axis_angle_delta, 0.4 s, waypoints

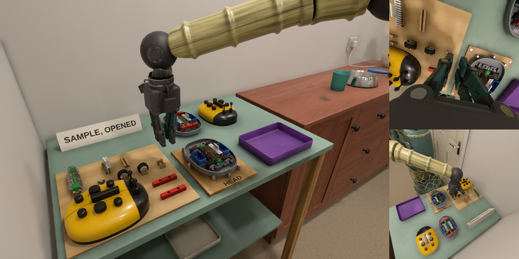R 802 -156 904, 1 1 -100, -22 -98 -1, 16. Camera 336 172 1244, 63 -60 -49, -69 -72 -1

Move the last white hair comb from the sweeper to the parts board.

position: -7.8 -11.1 -0.9; rotation: -0.35 0.94 0.02 0.5
